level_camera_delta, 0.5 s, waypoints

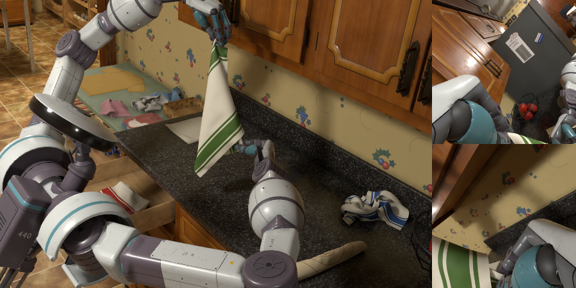R 131 801 1476, -68 26 69, 71 0 71, 0, tips 20 52 153, 30 64 155, 6 63 154. L 42 476 1579, 43 89 -12, -67 41 62, 0, tips 21 -49 154, 30 -64 155, 7 -61 154. Base. Camera 1957, 3 47 88, 100 -6 0

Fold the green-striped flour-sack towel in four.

R503499490497501492500t506535484i498475488m500491495 L493511504499494499500t504464484i499524489m500510495 B500500500
